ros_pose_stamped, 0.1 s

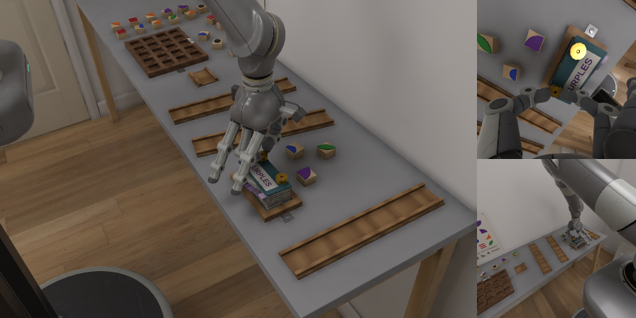R 576 -140 73, 0 0 -100, -86 -51 0, 16, tips 0 -22 159, 30 124 157, 0 17 161, -30 123 158. Camera 297 -844 723, 23 72 -66, 93 -36 -7
pose: {position: {x: 0.5756, y: -0.1399, z: 0.0734}, orientation: {x: -0.869, y: 0.496, z: -0.001, w: 0.002}}
gripper: {position: 0.0161}
thumb: {thumb_x: 0.0000, thumb_y: -0.0224, thumb_z: 0.1586}
index: {index_x: 0.0303, index_y: 0.1239, index_z: 0.1568}
middle: {middle_x: 0.0000, middle_y: 0.0170, middle_z: 0.1613}
ring: {ring_x: -0.0303, ring_y: 0.1232, ring_z: 0.1582}

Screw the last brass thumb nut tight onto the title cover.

pose: {position: {x: 0.5740, y: -0.1386, z: 0.0723}, orientation: {x: -0.733, y: 0.680, z: 0.000, w: 0.000}}
gripper: {position: 0.0013}
thumb: {thumb_x: 0.0000, thumb_y: -0.0067, thumb_z: 0.1490}
index: {index_x: 0.0303, index_y: 0.1242, index_z: 0.1565}
middle: {middle_x: 0.0000, middle_y: -0.0062, middle_z: 0.1475}
ring: {ring_x: -0.0303, ring_y: 0.1226, ring_z: 0.1583}
